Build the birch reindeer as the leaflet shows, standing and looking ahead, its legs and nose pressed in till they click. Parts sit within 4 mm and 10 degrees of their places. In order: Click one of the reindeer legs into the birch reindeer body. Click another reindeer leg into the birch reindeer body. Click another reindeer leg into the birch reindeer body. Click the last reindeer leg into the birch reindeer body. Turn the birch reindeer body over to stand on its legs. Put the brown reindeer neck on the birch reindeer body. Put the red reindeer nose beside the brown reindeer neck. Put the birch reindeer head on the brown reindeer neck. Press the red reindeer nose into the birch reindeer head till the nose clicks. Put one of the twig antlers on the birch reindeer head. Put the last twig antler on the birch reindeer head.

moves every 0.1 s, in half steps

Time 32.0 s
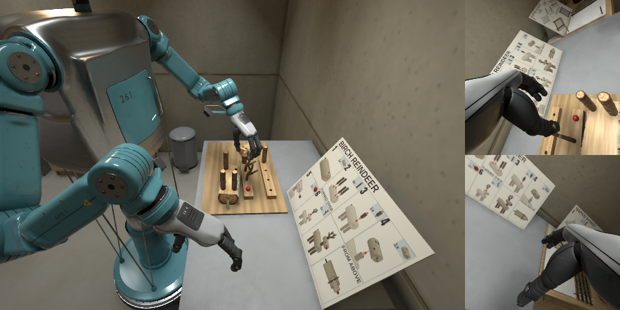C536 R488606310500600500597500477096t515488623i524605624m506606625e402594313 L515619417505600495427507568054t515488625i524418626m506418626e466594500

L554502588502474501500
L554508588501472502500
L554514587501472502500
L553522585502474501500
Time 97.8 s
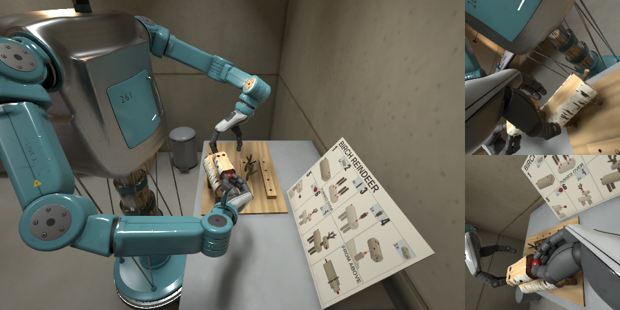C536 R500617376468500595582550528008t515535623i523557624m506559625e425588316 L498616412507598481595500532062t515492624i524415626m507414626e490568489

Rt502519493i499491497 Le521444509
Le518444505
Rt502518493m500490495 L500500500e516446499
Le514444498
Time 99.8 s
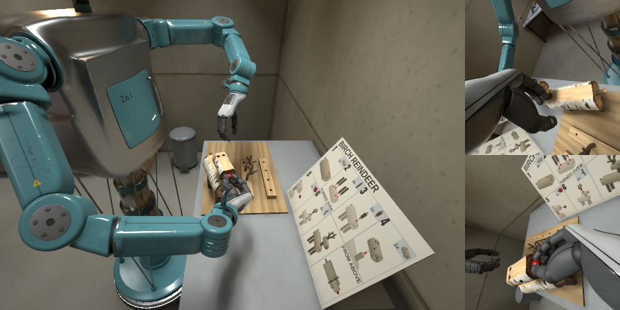C536 R500617376469500595582550527008t515535623i523557624m505559625e425588316 L500605421515598491550501586034t515478624i524429625m506429625e490537510

L507508509500462500500e493482512
R500500500 L507508509501462502500e495480510
L509508510501462502500
L509508510501462502500
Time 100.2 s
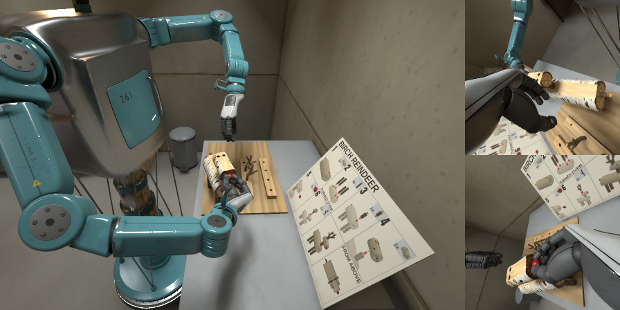C536 R500617376469500595582550527008t515535623i523557624m505559625e425589316 L502607423516599495525500597034t515478624i524429625m506428625e489532513

L507508509501462502500
L507508509501462502500
L507508509499462502500
L507508509498462501500
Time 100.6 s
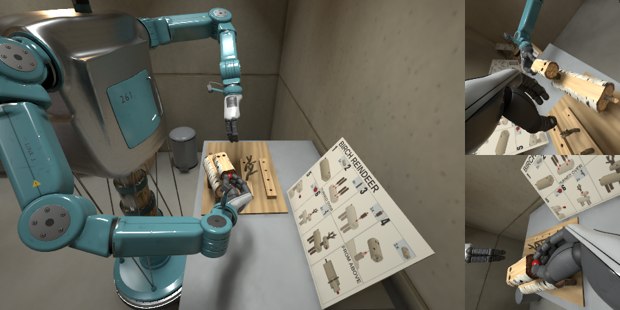C536 R500617376469500595582550527008t515535623i523557624m505559625e425588316 L503609425515599500497501600034t515478624i524429625m506428625e488532515

L509510508500460500500
L508510506500460500500
L508508506499462502500
Rt501516494i498491497m500491496 L509508508498462501500
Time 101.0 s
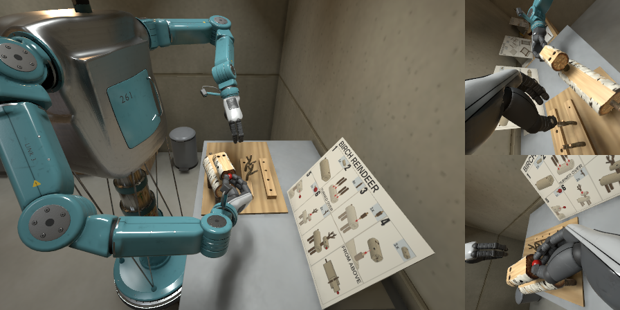C536 R500617376469500595582550527008t515535623i523557624m505559625e425588316 L505611427514599504470501595034t515478624i524429625m506428625e487539517

L509508508498462501500
L509510508498462501500e501520496
L509510508498462501500
L506510507500462500500
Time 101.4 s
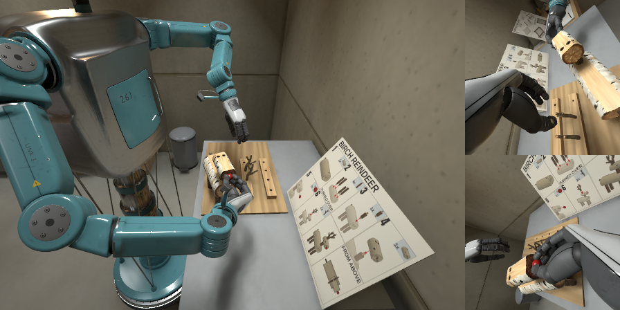C536 R500617376469500595582550527008t515535623i523557625m505559625e425589316 L507613429512599506445502583034t515478624i524429625m506428625e487543516

L506510507501462502500
Rt501515495m500492496 L508510506498462501500
L509510508498462501500
L507510509500462500500
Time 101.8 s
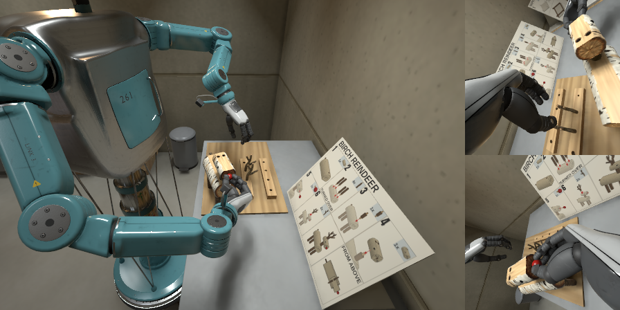C536 R500617376469500595582550527008t515535623i523557625m505559625e425589316 L508615430509599508424502565034t515478624i524429625m506428625e488548514

L507510509500462500500e508512477
L509510508498462501500
L508510506498462501500
L507510509500462500500
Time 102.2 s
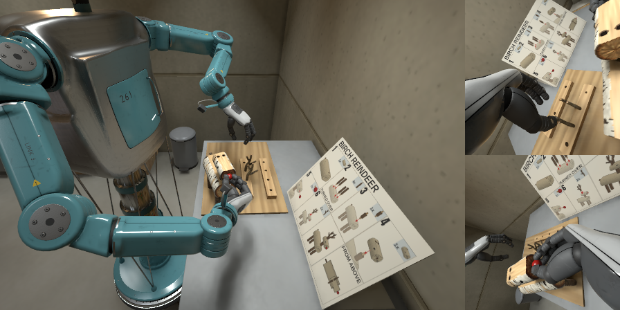C536 R500617376469500595582550527008t515534623i523557625m505559625e425588316 L510617432506599509409502541034t515478624i524429625m506428625e489551509

Rt501514495i499493497m501493497 L506510507500462500500
L507512509500462500500
L508510506498462499500
L508510506498462499500e507510473
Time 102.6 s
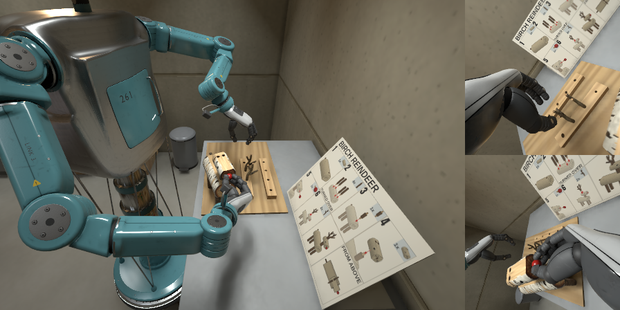C536 R500617376469500595582550527009t515534623i524557624m507559625e425588316 L511619433503599509401502514034t515478624i524429625m506428625e490556504

L509510508500462500500e510502470
L507510509500462500500e508506471
L506510507500462500500e505512474
L506512507498462499500
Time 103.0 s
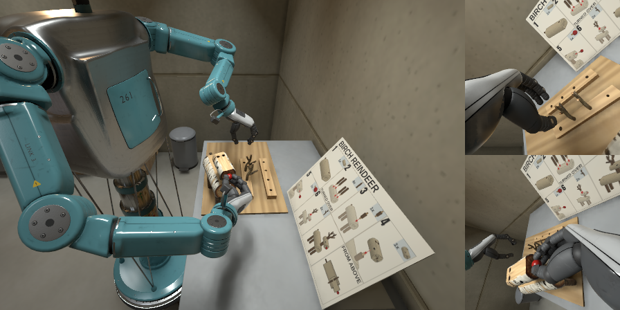C536 R500617376469500595582550527009t515534623i524557624m507559625e425589316 L512621435501600509401502486034t515478624i524429625m506428625e491557499

L506512507499462498500
L506512507500462500500
L506512507500462500500
L509510508499462498500
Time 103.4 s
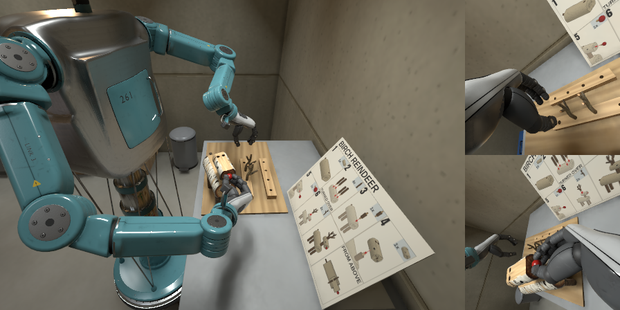C536 R500617376469500595582550527009t515534623i524557624m507559625e425588316 L514623436499600509409502459034t515478624i524429625m506428625e491562494

L506512507499464498500e500510477
L506512507498462499500e502504477
L506512507499462498500e502506477
L506512507499462498500
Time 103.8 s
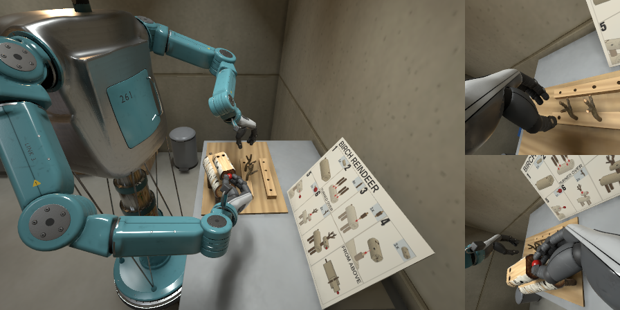C536 R500617376469500595582550527009t515534623i524557624m507559625e425588316 L515626438498600507424503435034t515478624i524429625m506428625e491564489

L505512505499462498500e500508477
L505512505499462498500e504498476
L505512505499462498500e502500479
Rt502515495i498492497 L504512507500462500500e498506480
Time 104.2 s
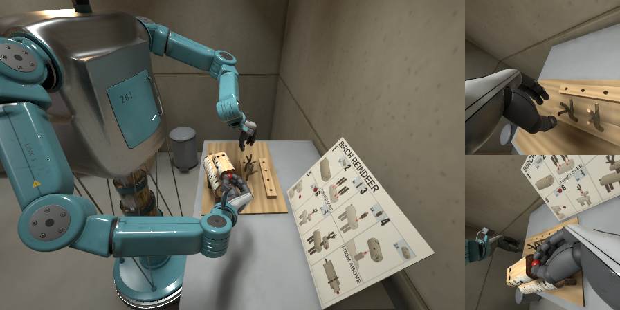C536 R500617376469500595582550527009t515534623i524557624m507559625e425589316 L516629439497600506445503417034t515478624i524429625m506428625e491565484

L504512505500464500500e498504480
L503510503499468498500e501498483
L502506501499482498500e501496489
hold
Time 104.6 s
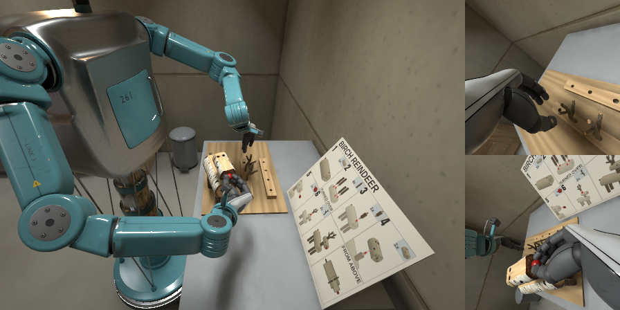C536 R500617376469500595582550527009t515534623i524557624m507559625e425588316 L517631440497600505464503407034t515478624i524429625m506428625e491565481

hold
hold
L500516500500490500500
L500536500500480500500
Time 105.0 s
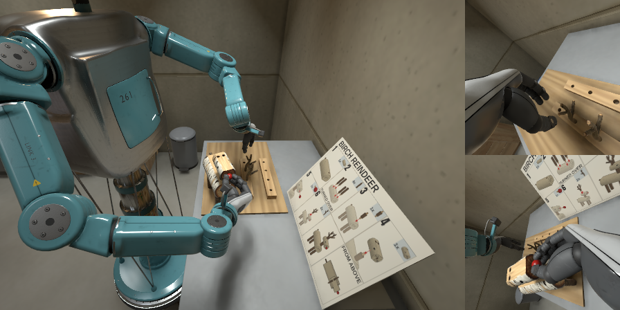C536 R500617376469500595582550527009t515534623i524557624m507559625e425588316 L517632440497600505466503406034t515478624i524429625m506428625e491566480

L500558500500476500500
L501574502499476498500
L500586500499484498500
L500586500
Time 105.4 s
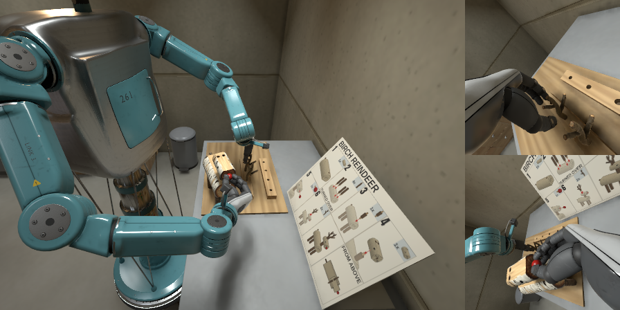C536 R500617376469500595582550527009t515534623i524557624m507559625e425588316 L517647440496600504482504402034t515478624i524429625m506428625e487574474

L500570500
L500548500e489516482
L500524500e497504490
L500508500
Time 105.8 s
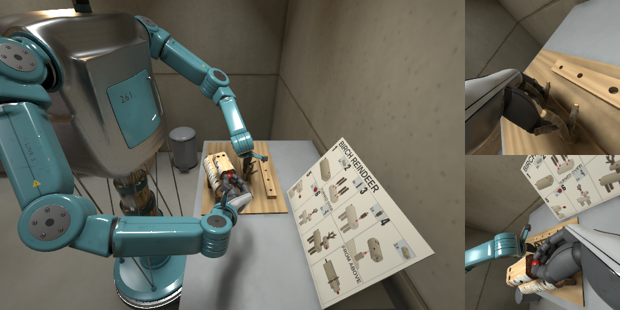C536 R500617376469500595582550527009t515534623i524557624m507559625e425588316 L517658440496600504482504402034t515478624i524429625m506428625e484578469

hold
hold
Lt500495500i500505500m500505500
hold
Lt500495500i500505500m500505500
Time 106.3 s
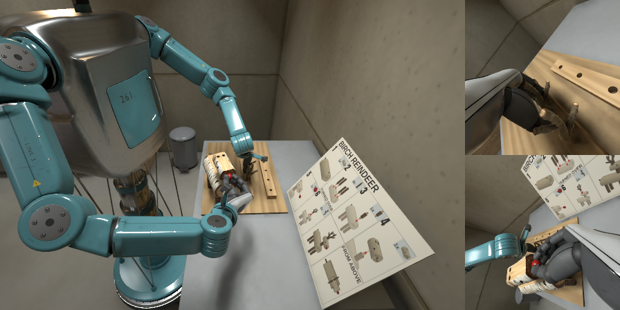C536 R500617376469500595582550527009t515534623i524557624m507559625e425588316 L517658440496600504482503402027t515475624i524433625m506432625e484578469

Lt500496500i500505500m500505500
Lt500496500i500505500m500505500
Lt500496500i500506500m500505500
Lt500496500i500506500m500505500
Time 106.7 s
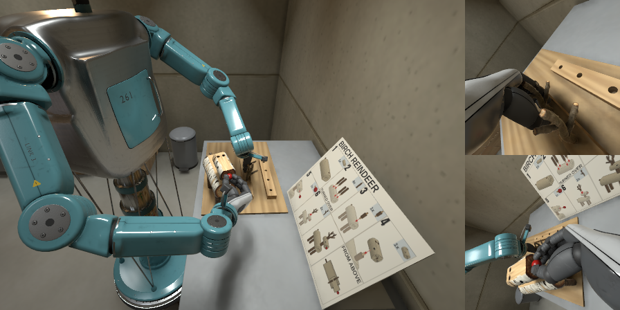C536 R500617376469500595582550527009t515534623i524557624m507559625e425588316 L517658440496600504482503402016t515470624i524439626m506438625e484578469

Lt500496500i500506500m500505500
Lt500496500i500506500m500505500
Lt500496500i500506500m500505500
Lt500496500i500506499m500505500
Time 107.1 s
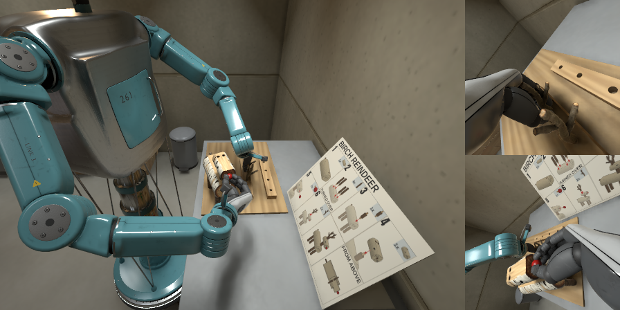C536 R500617376469500595582550527009t515534623i524557624m507559625e425588316 L517658440496600504482503402006t515466625i524445626m506444625e484578470

Lt500501500i500501499m500505500
Lt500495499i499503499m500501499
Lt501490497i498504499m500501498
hold
